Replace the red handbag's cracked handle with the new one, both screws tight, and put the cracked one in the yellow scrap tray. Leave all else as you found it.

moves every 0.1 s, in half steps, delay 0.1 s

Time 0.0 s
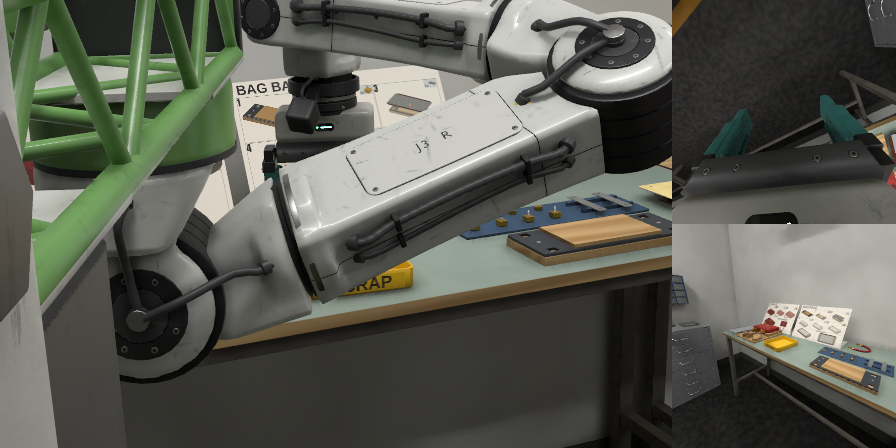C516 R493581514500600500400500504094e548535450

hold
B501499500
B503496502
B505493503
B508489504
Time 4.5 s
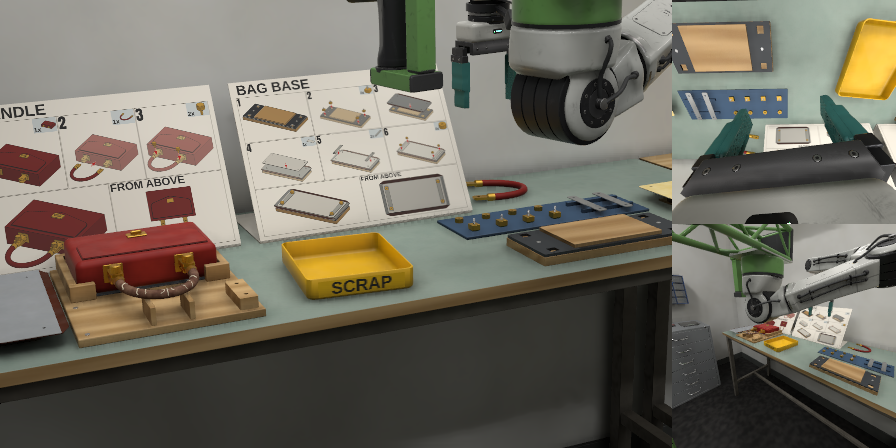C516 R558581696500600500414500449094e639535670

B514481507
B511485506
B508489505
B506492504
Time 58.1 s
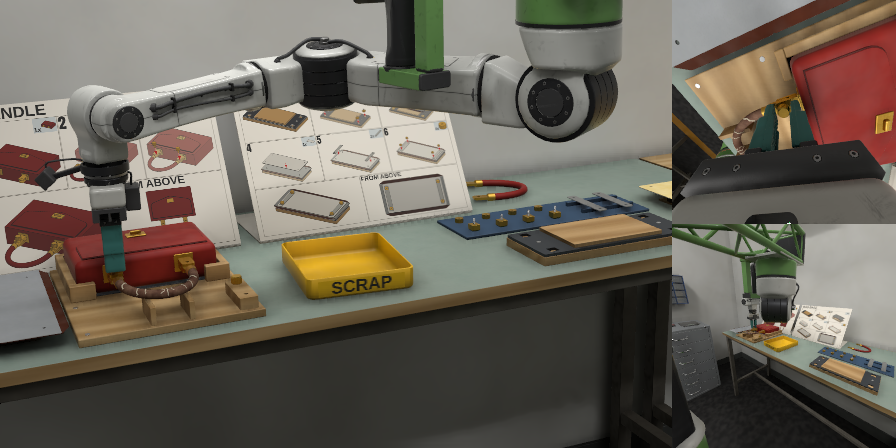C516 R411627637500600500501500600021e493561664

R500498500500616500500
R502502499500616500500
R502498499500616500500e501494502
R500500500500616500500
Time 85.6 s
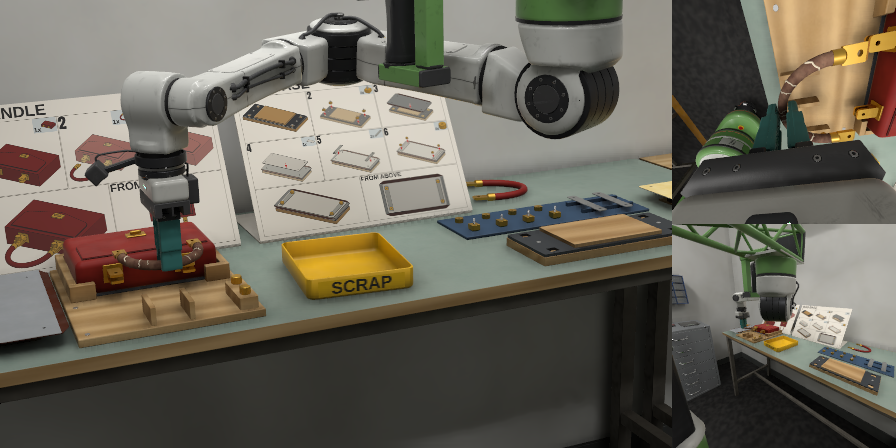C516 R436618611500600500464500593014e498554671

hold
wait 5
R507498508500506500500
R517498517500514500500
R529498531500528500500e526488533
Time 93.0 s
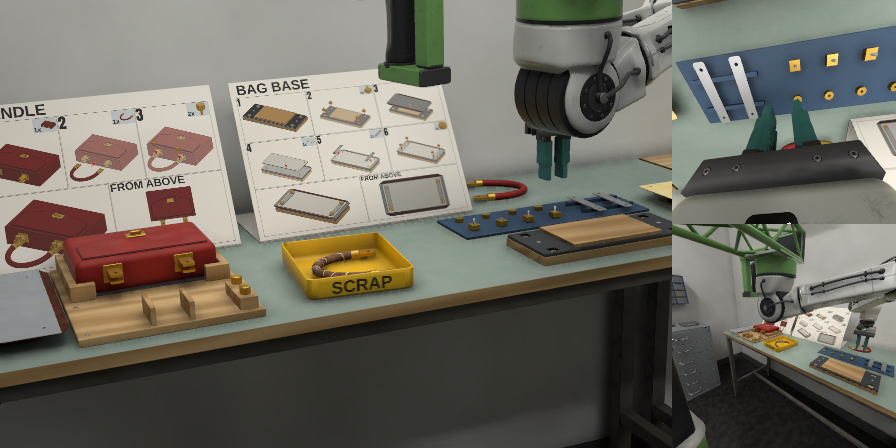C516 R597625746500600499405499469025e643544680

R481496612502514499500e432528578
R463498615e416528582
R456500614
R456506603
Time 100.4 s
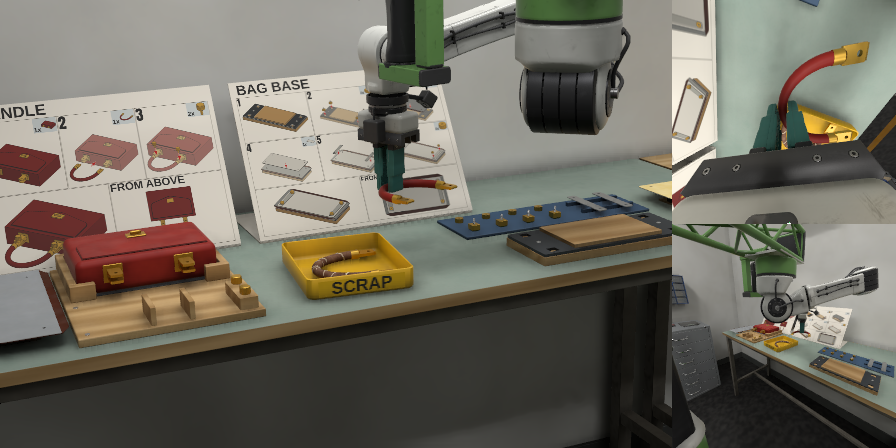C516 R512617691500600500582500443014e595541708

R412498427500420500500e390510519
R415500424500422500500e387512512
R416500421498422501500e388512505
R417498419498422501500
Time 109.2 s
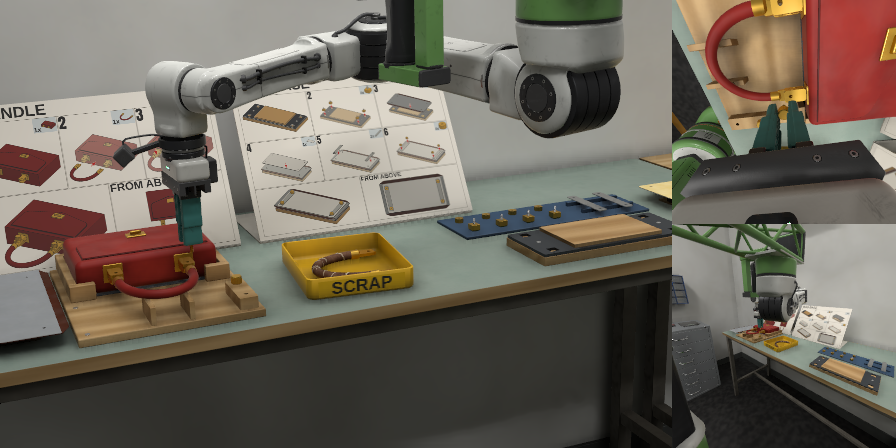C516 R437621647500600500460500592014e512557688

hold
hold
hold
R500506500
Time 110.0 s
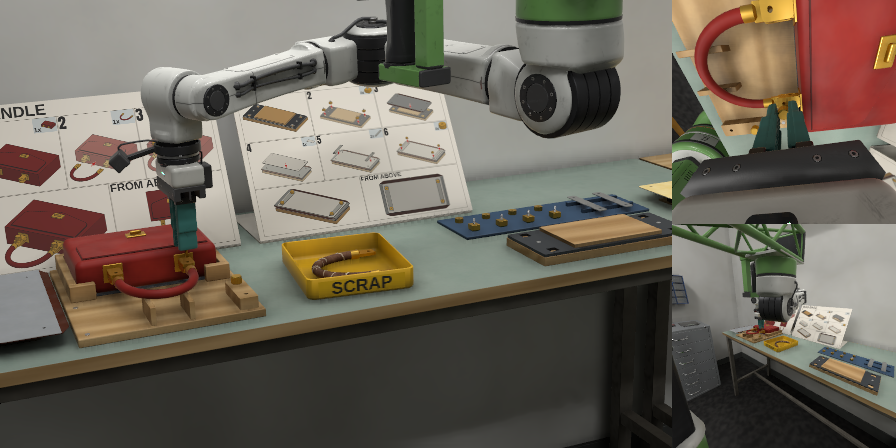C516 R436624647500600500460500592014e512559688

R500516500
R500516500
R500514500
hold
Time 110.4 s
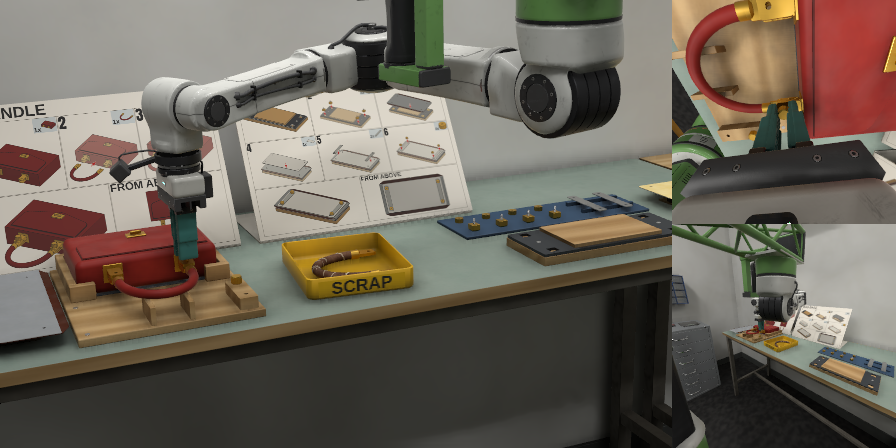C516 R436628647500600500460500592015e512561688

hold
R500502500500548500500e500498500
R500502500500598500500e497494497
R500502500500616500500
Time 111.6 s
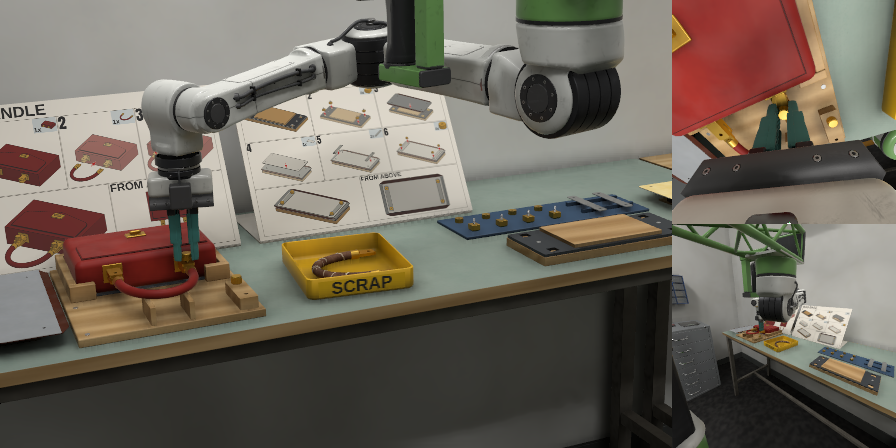C516 R436628647500600500599500490014e511558688

R499502498500616500500e497496497
R499502498500618500500
R497502499500618500500e499494498
R497502499500616500500
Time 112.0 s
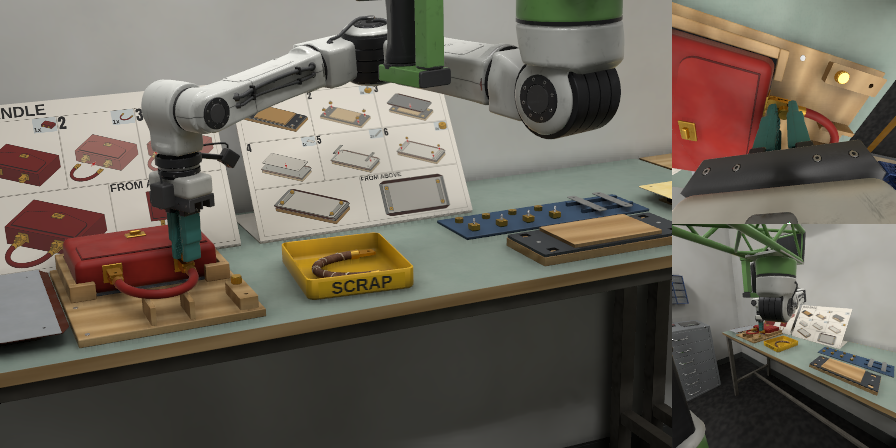C516 R436628647500600500556500417014e511557687

R497502499501616502500e499490498
R497500499501616502500
R497500499500616500500e499494498
R498500501500616500500e502490499
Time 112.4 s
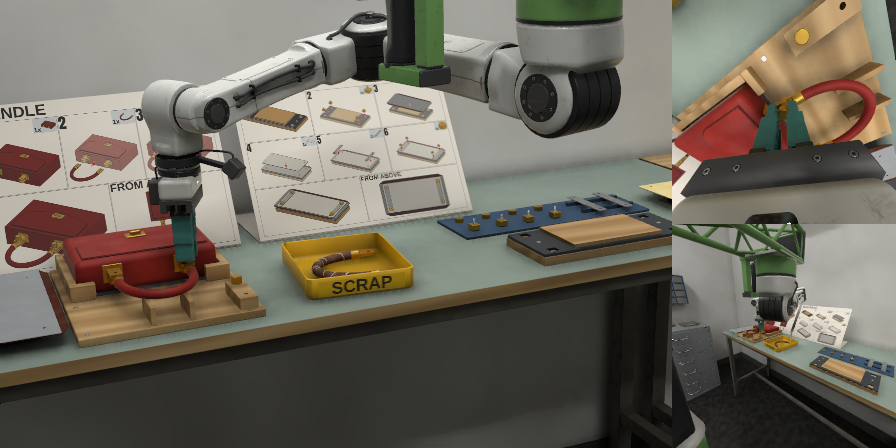C516 R436628647501600500474500404014e511555687

R498500501501618502500
R498500501501618502500e499490498
R498500501500616500500
R498500501500616500500e499486496
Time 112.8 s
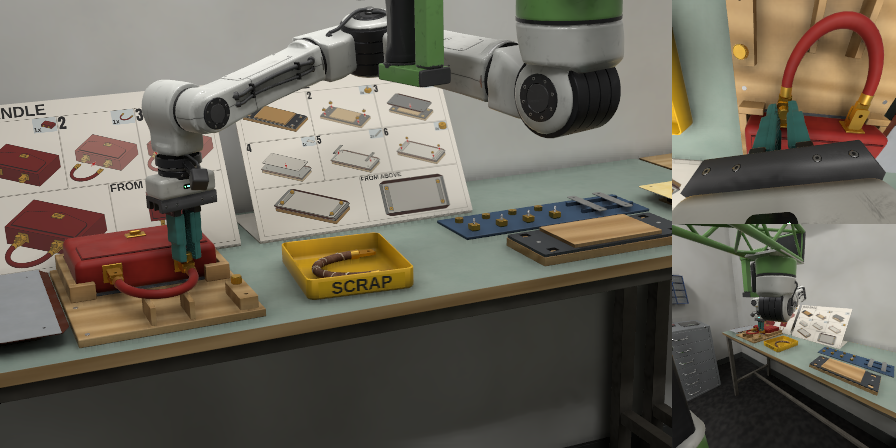C516 R436628647500600500409500458014e511553687

R498500501501618502500
R498500501500618500500e499488496
R498500501500608500510
R498500501500568500506
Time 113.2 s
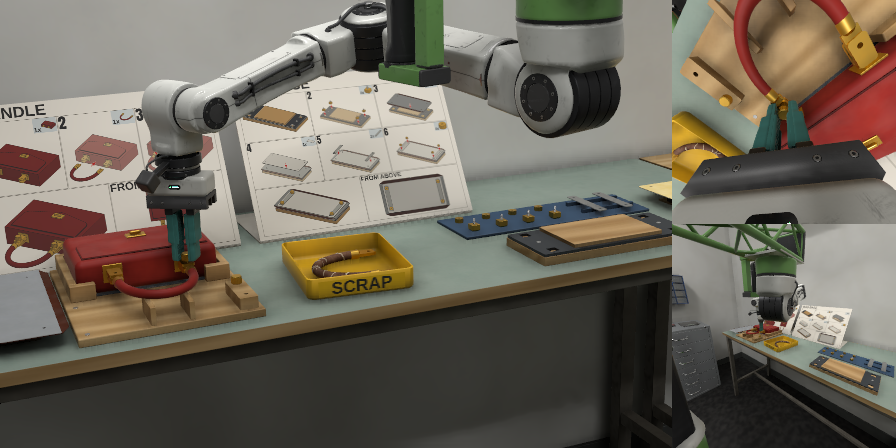C516 R436628647500600500409500540014e511551686

hold
R500500500500504500500
R499498503503492501500e502492499
R499496503501450502500
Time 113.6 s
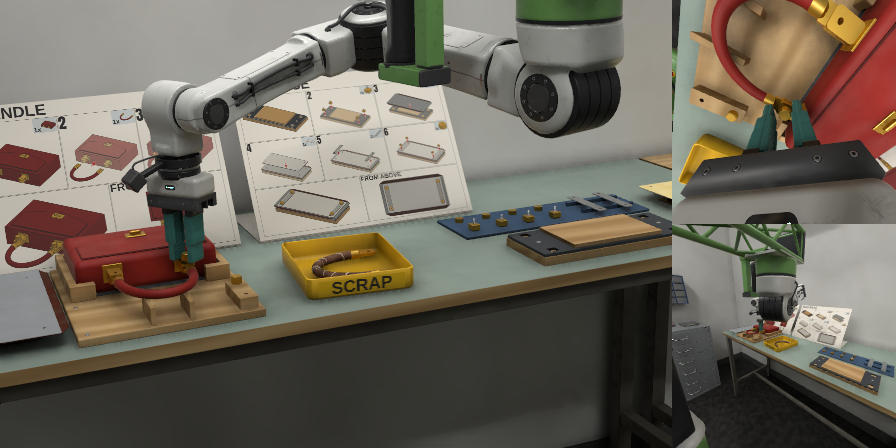C516 R436628647500600500413500549021e511550686

R498492501500406500500e501506502
R500494500500384500500e501506502
R502496499500380500500
R502500499500382500500e504510505
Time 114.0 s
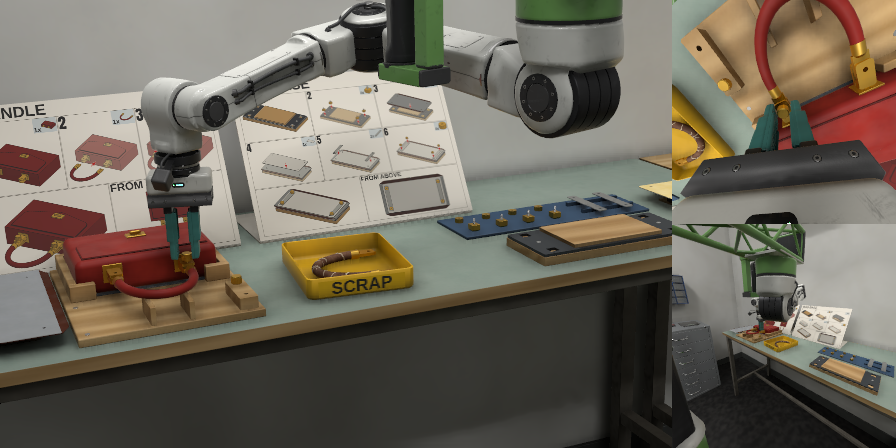C516 R436627647500600500404500473020e511552687

R500500500500382500500
R500498500500380500500e501508502
R500500500500380500500
R500498500500382500500e501510502
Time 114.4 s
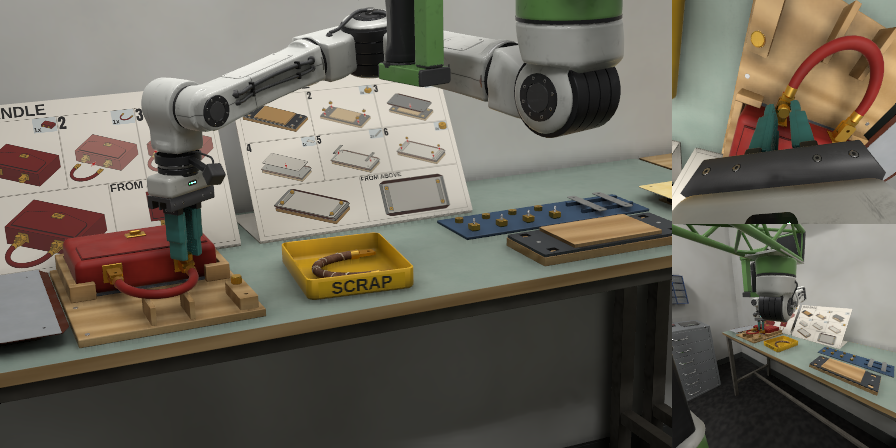C516 R436627647500600500460500408020e511555687

R502500499500382500500
R502498499500382500500e500502500
R500500500500380500500
R500498500500380500500e497506499
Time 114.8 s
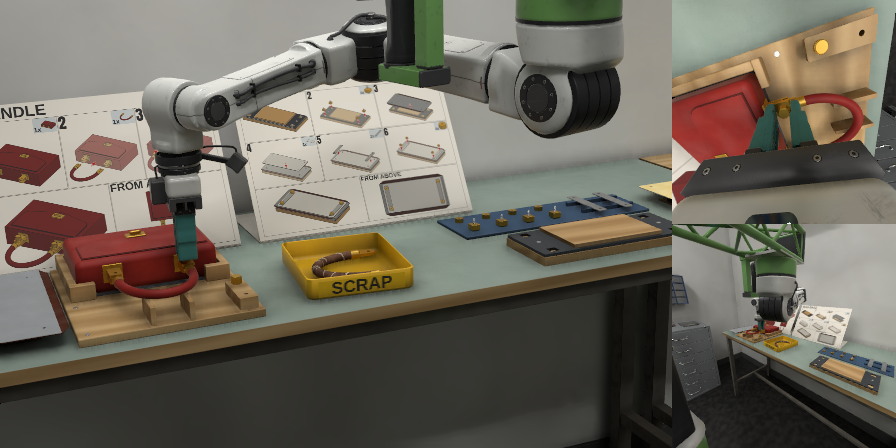C516 R436627647500600500555500417020e511556687

R500500500500382500500
R500500500501382502500e501506502
R500500500500380500500
R502498499500380500500e497504499
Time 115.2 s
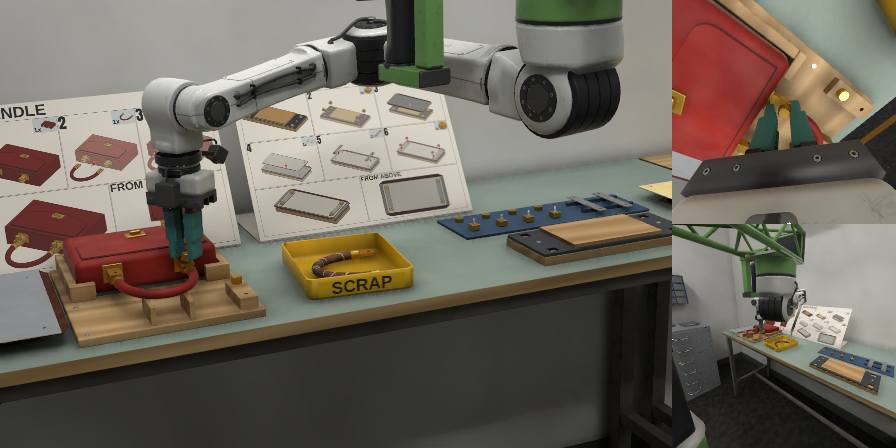C516 R436627647500600500598500479020e512558688

R501500497500382500500
R500498500501382502500e503502503
R500500500500380500500
R500500500500380500500e497504499
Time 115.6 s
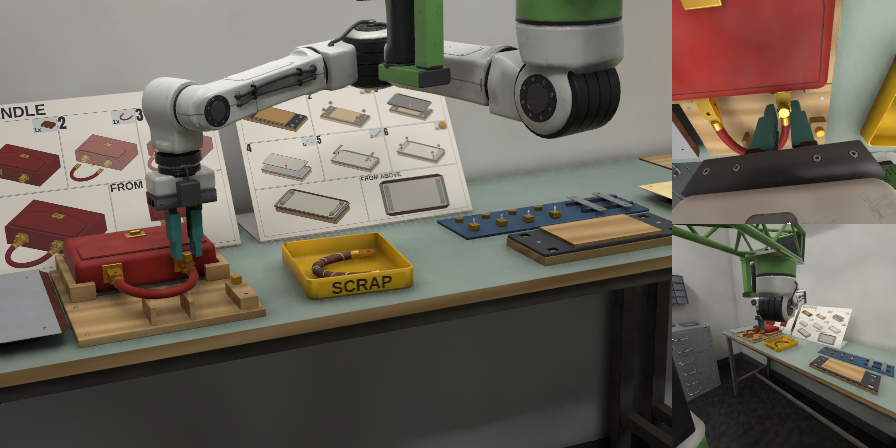C516 R436627647500600500578500563020e512559688

R500502500500382500500
R500502500500382500500e500504500
R500506500500388500500
R500502500500430500500
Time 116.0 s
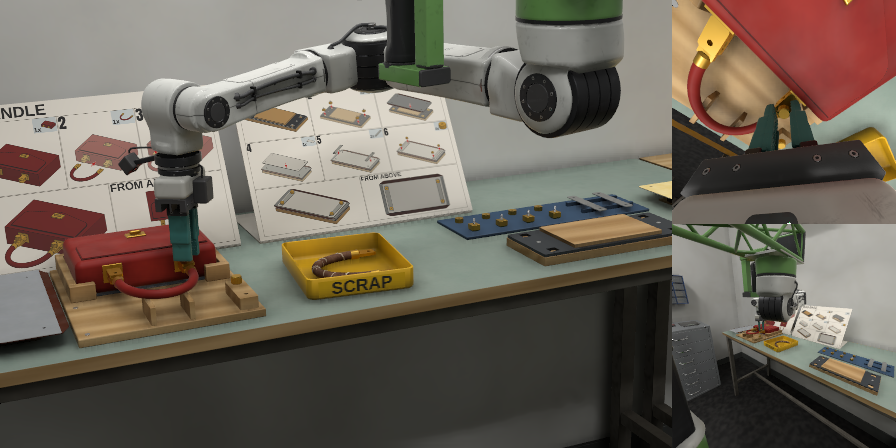C516 R436628647500600500503500600020e511561688

R502500499500476500500
R500500500500496500500
R500500500
hold
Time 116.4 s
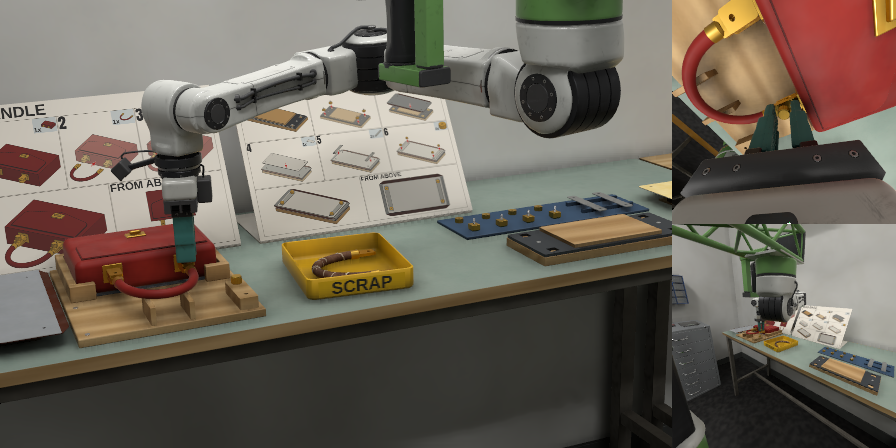C516 R436628647500600500491500600020e512561688

R500498500500500500480
hold
hold
hold
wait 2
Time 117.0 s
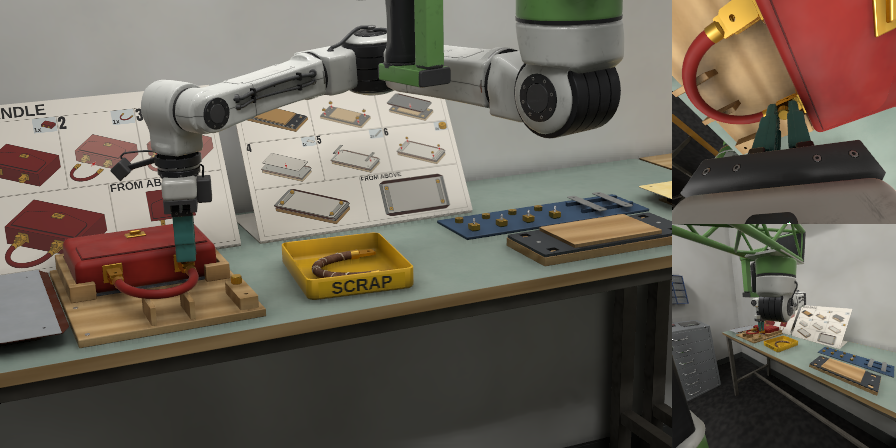C516 R436628647500600500491500600015e511561688

R500500500500510500500
R500500500500550500500e503492501
R500500500500594500500
R500500500500614500500e503494501
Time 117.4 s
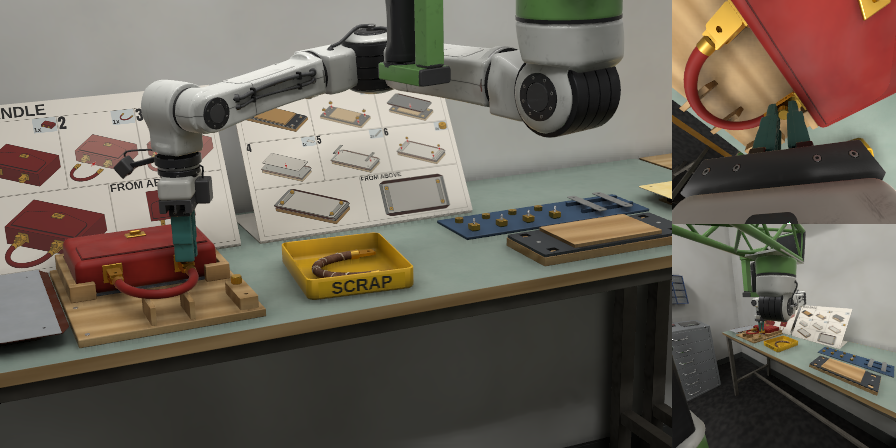C516 R436628647500600500527500596015e511560688

R500500500500618500500
R502500499500618500500e500496500
R500500500500620500500
R500500500500620500500e497492497
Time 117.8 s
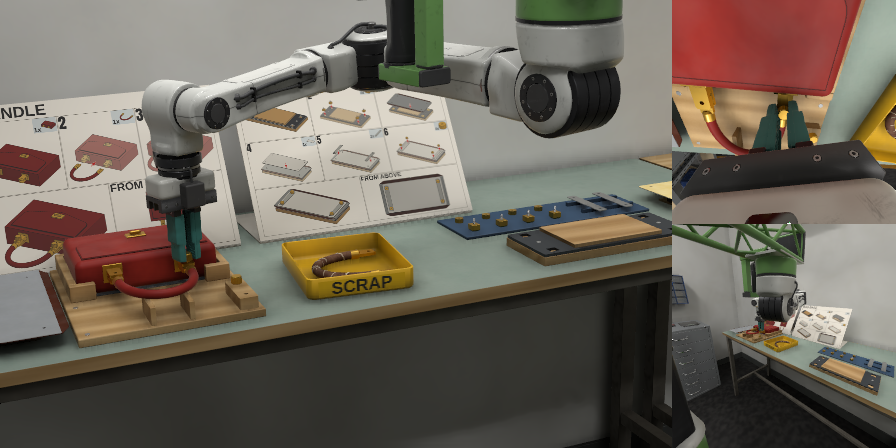C516 R436628647500600500596500530015e512560688

R499500498500618500500
R499500498500618500500e497494497
R500500500500620500500
R500500500500620500500e500494500
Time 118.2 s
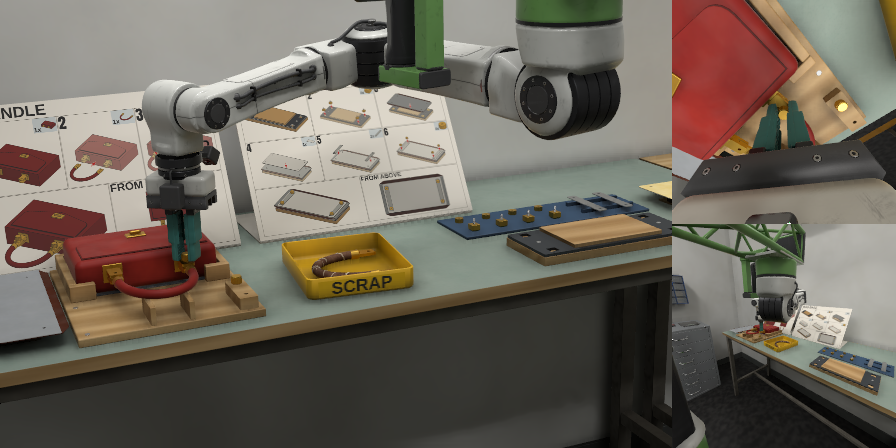C516 R436628647500600500583500445015e512559688

R500500500500618500500
R499500498500618500500e497492497
R499500498500620500500
R500500500500620500500e499490498
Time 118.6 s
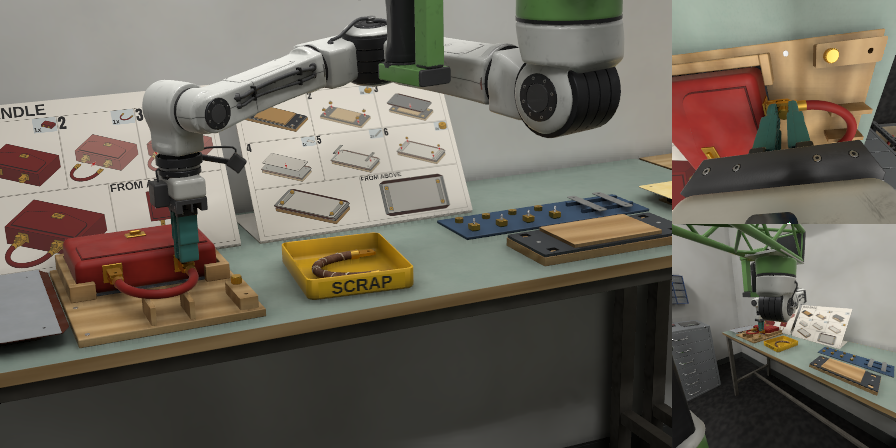C516 R436628647500600500521500402015e512557688

R500500500500618500500
R500500500500618500500e497494497
R500500500500620500500e499492498
R500500500500620500500e496488495
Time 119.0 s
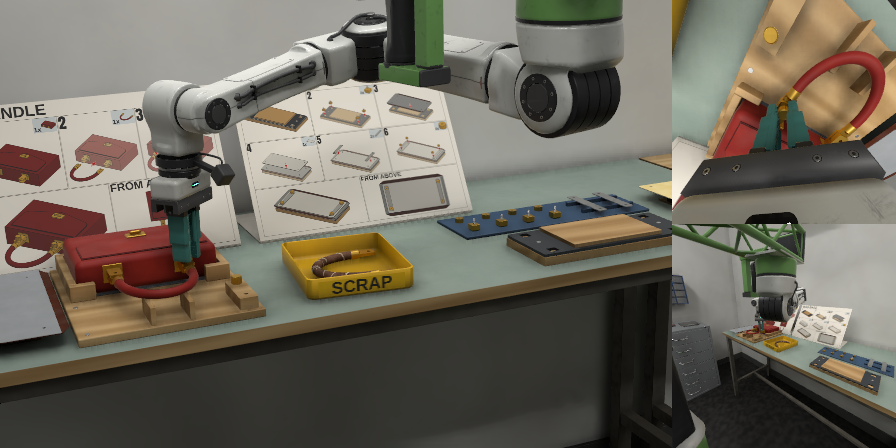C516 R436628647500600500437500422015e511555687

R500500500500620500500
R500500500500618500500e499492498
R500500500500618500500
R500500500500620500500e499486496
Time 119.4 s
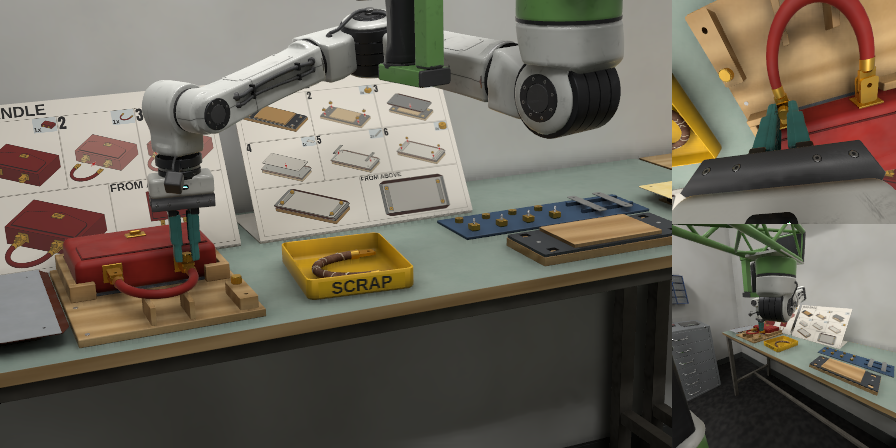C516 R436628647500600500400500499015e511554687

R500500500500612500510
R500500500500570500506
hold
R500500500500504500500
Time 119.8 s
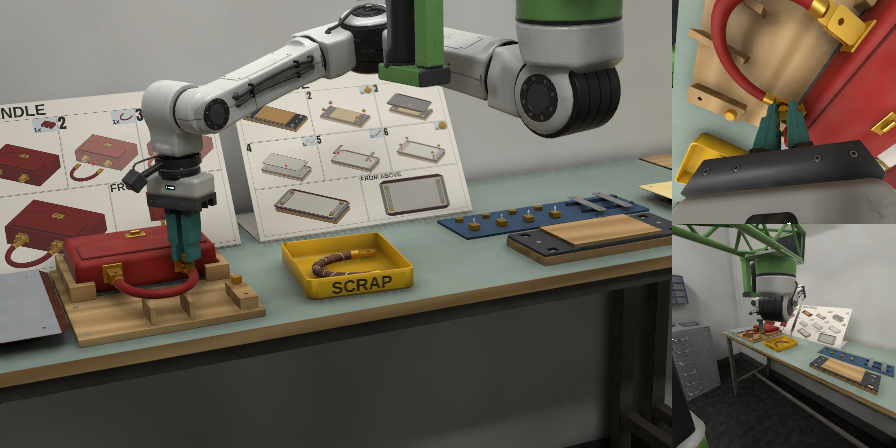C516 R436628647500600500414500550015e511552686

hold
hold
R500500500500492500500
R500496500500450500500e503498501
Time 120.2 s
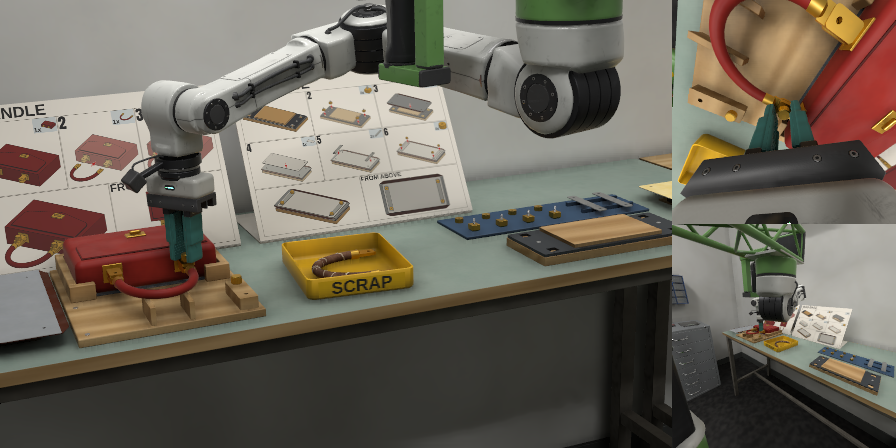C516 R436628647500600500411500545021e511552686

R500492500500406500500
R502492499500386500500e504508505
R502498499500382500500e504508505
R500498500500380500500
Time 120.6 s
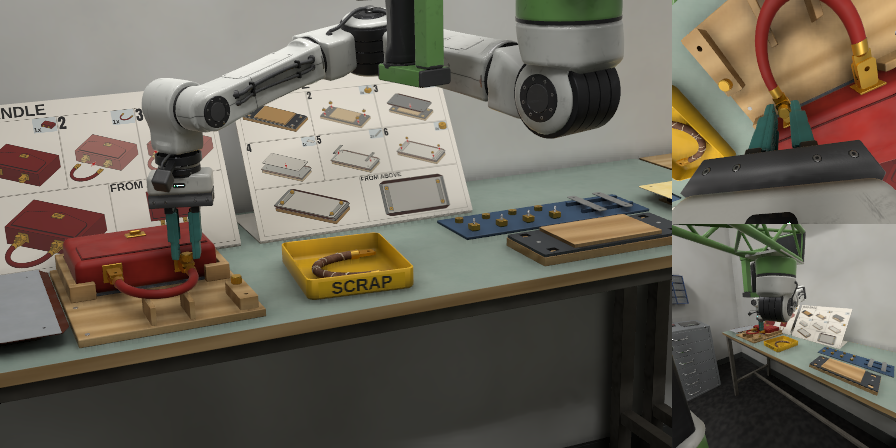C516 R436627647500600500403500474021e511553687

R500498500500380500500e501508502
R500500500500382500500
R500500500500382500500e501508502
R500500500500380500500
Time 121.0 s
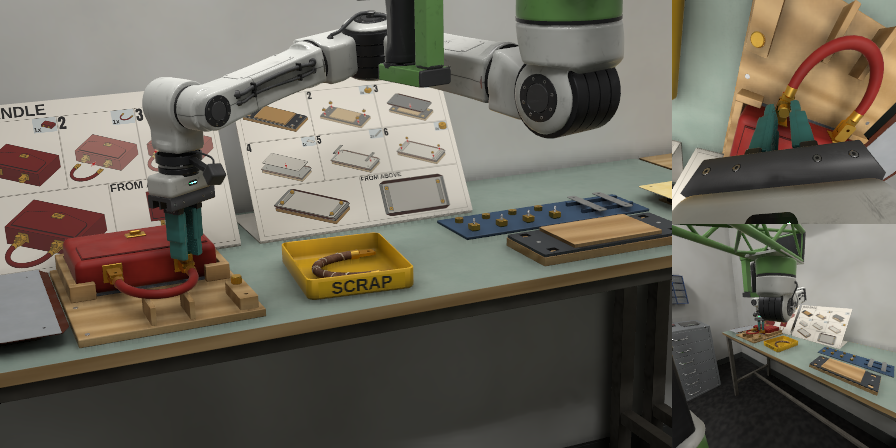C516 R436627647500600500470500405021e512556688

R500498500500380500500e500502500
R500500500500380500500
R499498498500382500500
R500500500500382500500e497506499
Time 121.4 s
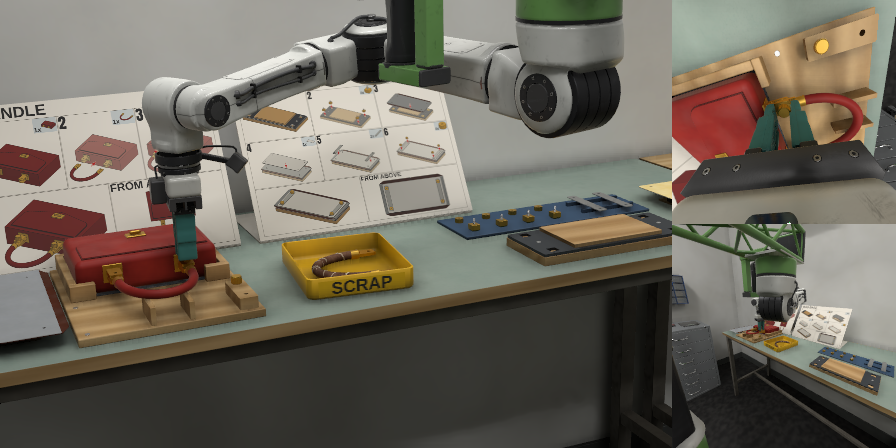C516 R436627647500600499555500416021e512558688

R500500500502380499500
R500498500501380502500e497502499
R502500499500382500500
R502498499500382500500e503504503
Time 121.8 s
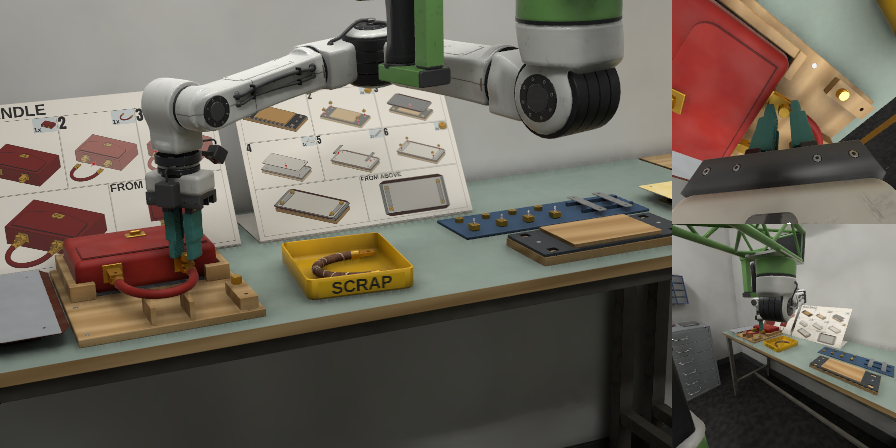C516 R436627647500600500599500490021e512559688

R499500498500380500500
R500500500500380500500e500504500
R500502500500382500500
R500498500500382500500e500504500
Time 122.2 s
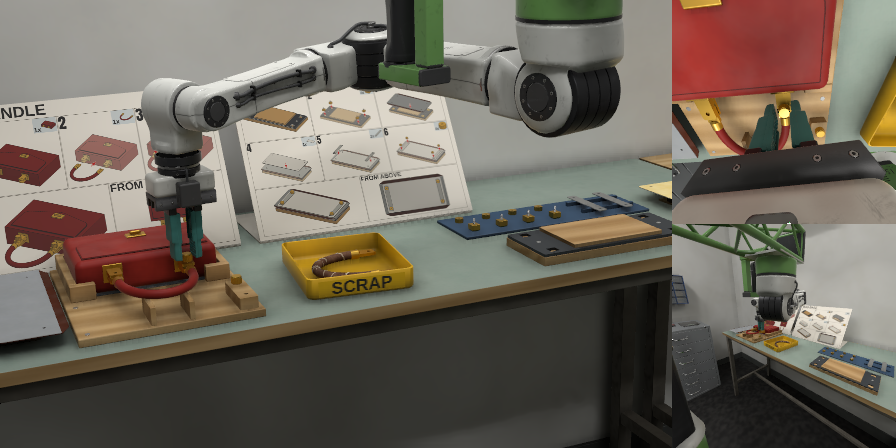C516 R436627647500600500578500563021e512560688

R500500500500382500500
R500502500500380500500e500502500
R500506500500388500500
R500504500500430500500
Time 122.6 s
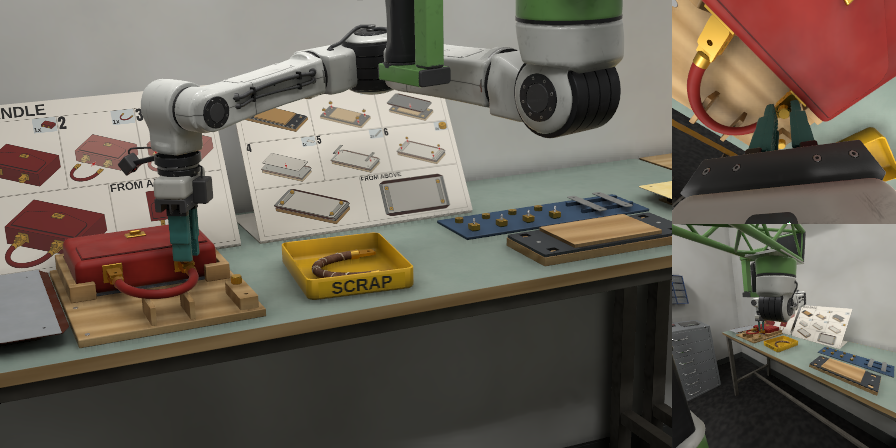C516 R436628647500600500503500600021e511561688

hold
R500500500498496501500
hold
hold
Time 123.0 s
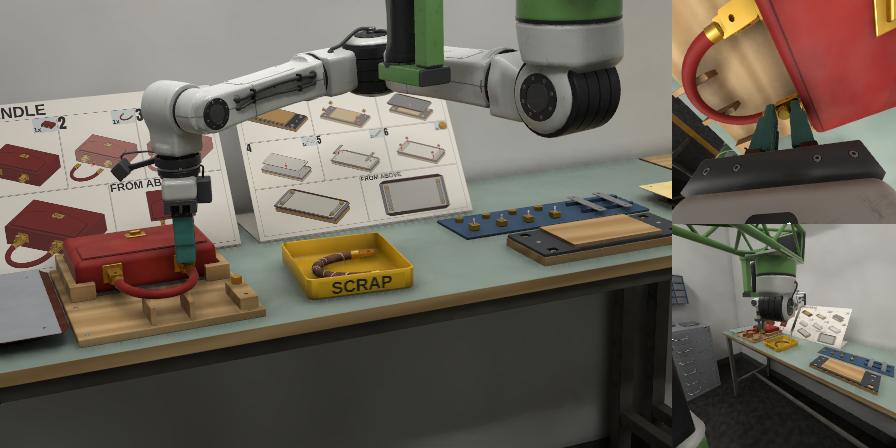C516 R436628647500600500491500600021e512562688

R501500497500502500480
hold
hold
R500498500
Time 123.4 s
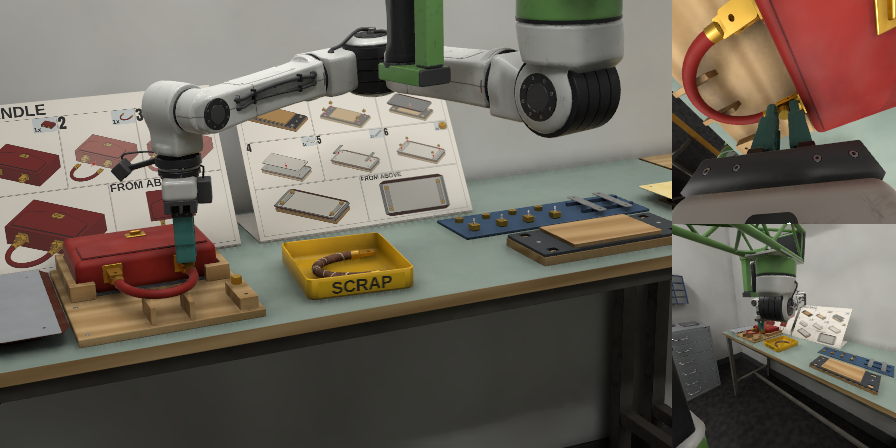C516 R436628647500600500492500600015e512562688

R500498500500508500500
R500498500500548500500e503492501
R500498500500592500500
R500498500500614500500e500496500
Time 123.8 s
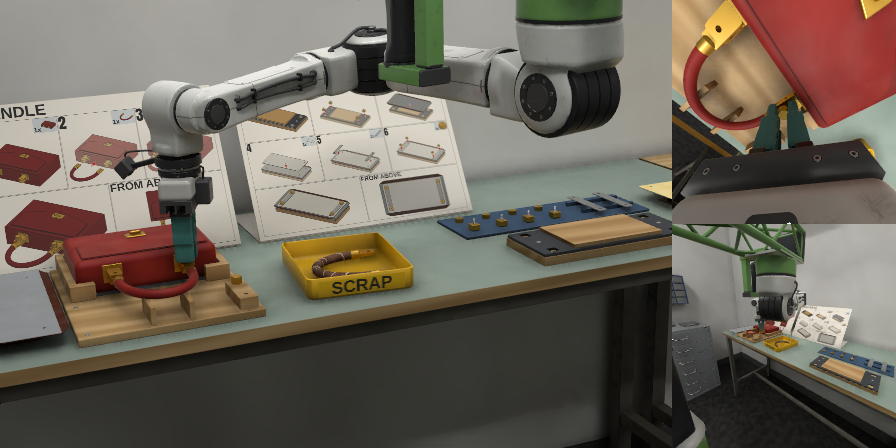C516 R436628647500600500527500596014e512561688

R500498500502620499500
R500498500502620499500e499490498
R500498500500618500500
R500498500500618500500e500494500
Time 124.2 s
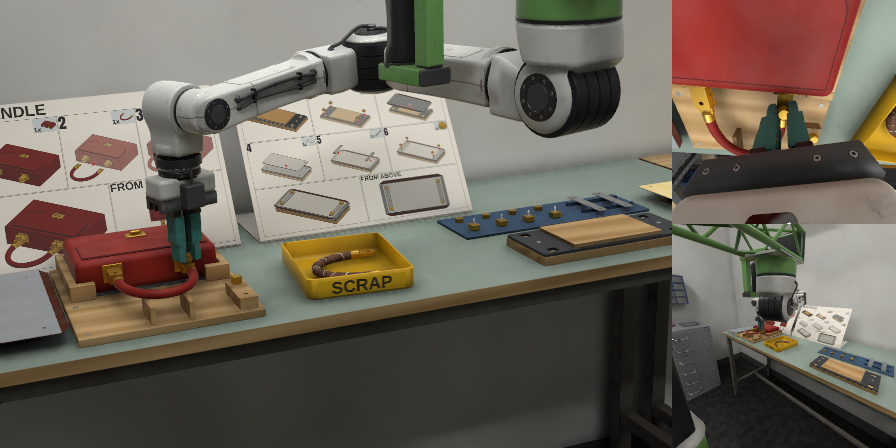C516 R436628647500600500595500530014e512560688

R500498500500620500500
R500500500500620500500e497492497
R500500500500620500500
R500500500500618500500e497494497
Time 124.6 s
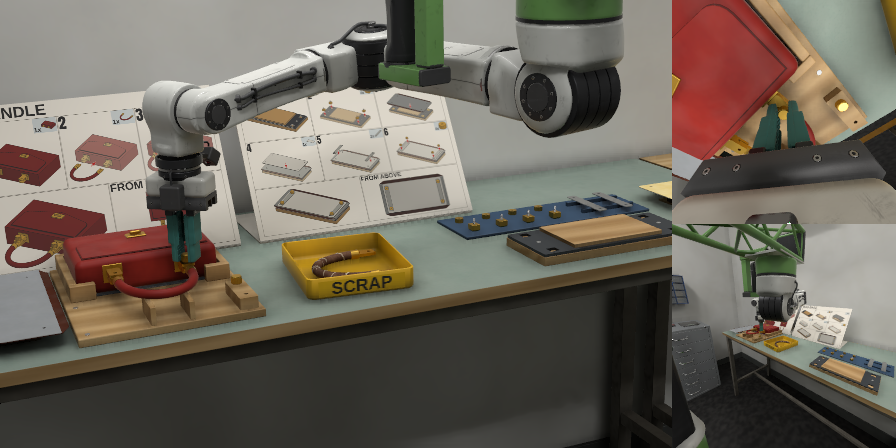C516 R436628647500600500589500454014e512559688

R500500500500618500500
R500500500500620500500e497492497
R500500500500620500500
R500500500500618500500e500496500
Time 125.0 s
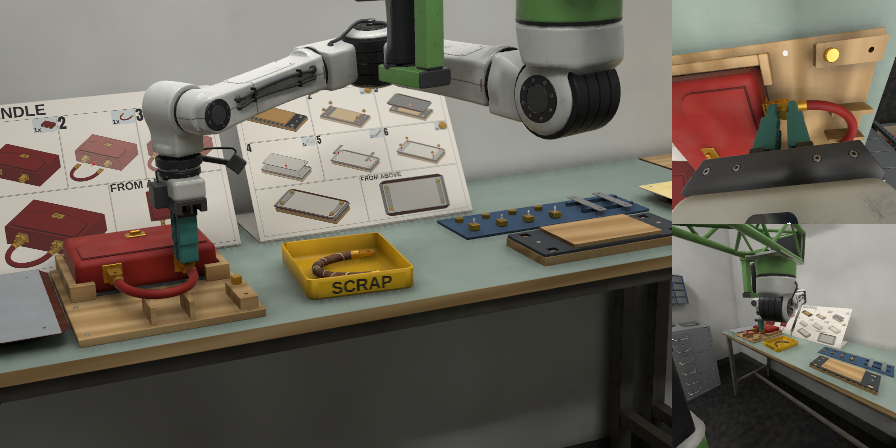C516 R436628647500600500520500402014e511558688

R500500500500618500500e497492497
R500500500500620500500
R500500500500620500500e499494498
R500500500500620500500
